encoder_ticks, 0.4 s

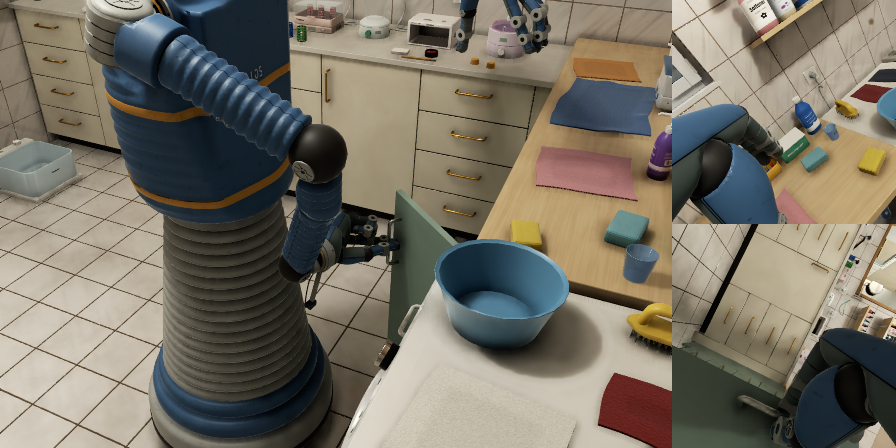R joints 71 -1 17 94 -69 75 -113, 449 121 711, 81 57 -14, -58 82 0, 0, tips 27 64 197, 30 86 201, 11 72 101, -19 69 90. L joints 154 60 36 127 -103 -41 53, 625 290 1227, 20 -7 -98, -93 30 -21, 154, tips 27 17 196, 37 -167 198, 7 -168 200, -22 -169 194. Torso joints 341. Camera 912 -1199 1669, -36 76 -54, 90 43 0
2852,2042,2240,3113,1260,2903,765,0,27,64,197,30,86,201,11,72,101,-19,69,90,3795,2730,2458,3491,876,1581,2650,154,27,17,196,37,-167,198,7,-168,200,-22,-169,194,341

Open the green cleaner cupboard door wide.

2885,2085,2100,3122,1059,2968,832,0,29,84,190,34,62,192,11,71,102,-19,69,90,3796,2731,2457,3491,877,1580,2648,154,27,17,196,37,-167,198,7,-168,200,-22,-169,194,341
